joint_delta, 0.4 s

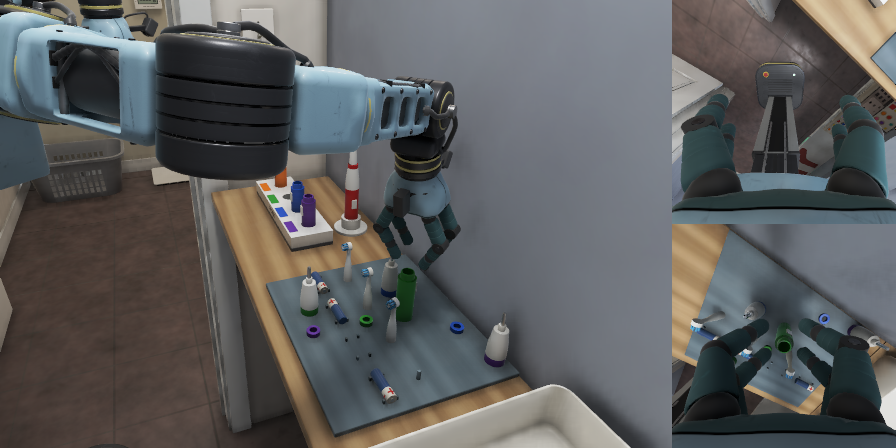R joints 69 99 -81 102 90 -69 95, 396 -527 123, 17 0 -99, -3 -100 0, 30, tips 19 -23 131, 19 23 131, -19 23 131, -19 -23 131. L joints 101 11 -79 115 -74 97 16, 283 -35 278, 0 0 -100, 0 -100 0, 112, tips 19 66 131, 19 -66 131, -19 -66 131, -19 66 131. Torso joints 766. Base. Camera -175 -763 494, 73 48 -48, 56 -83 2

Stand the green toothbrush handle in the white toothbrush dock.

R492496490497496518501499t500500500i500501500m500500500r500500500 B500500500
